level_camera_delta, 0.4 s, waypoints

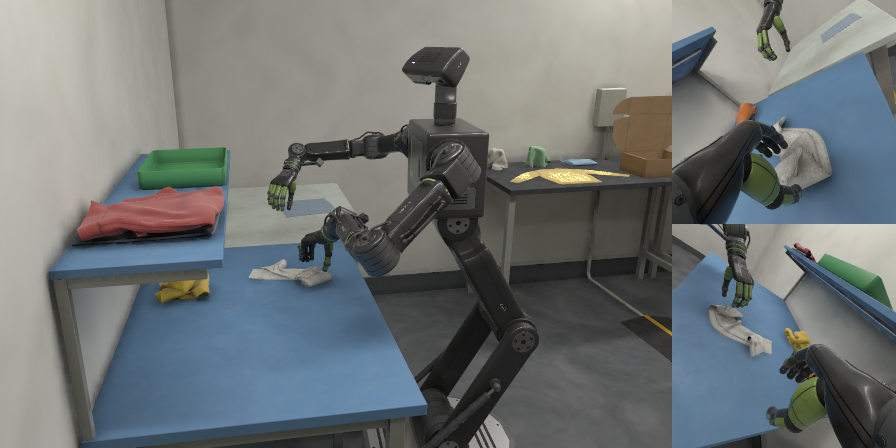R -191 602 2018, -10 97 -23, -34 -25 -91, 51, tips 15 14 124, 21 80 125, 4 80 125, -13 81 121, -28 82 110. L -66 682 1683, -12 98 14, 64 18 -74, 56, tips 15 -11 124, 21 -82 125, 4 -82 125, -13 -83 122, -27 -80 111. Base. Camera 1574, 0 31 95, 100 1 0

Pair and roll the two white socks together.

R500500500500500500499t500500500i500500500m500500500r500500500l500500500 L501525498504500504490t500495500i500504500m500502500r501501500l499496498
